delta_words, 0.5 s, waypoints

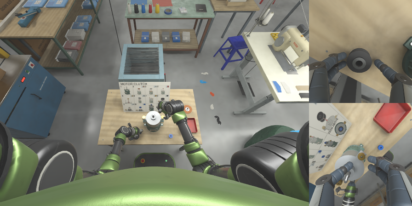R 62 836 336, 0 100 0, 70 0 -72, 34, tips 0 -26 145, 12 25 146, -12 25 147. L -156 1062 234, 0 100 0, 87 0 49, 66, tips 0 42 145, 12 -41 146, -12 -41 147. Base. Head 0 63. Camera 1824, 0 89 45, 100 0 0

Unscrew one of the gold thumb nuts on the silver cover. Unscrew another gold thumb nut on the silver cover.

R right 0 open 1t500500500i500501500m500500500 L right 1 up 138 cw 22 close 28t500485500i500514500m500515500 B500500500
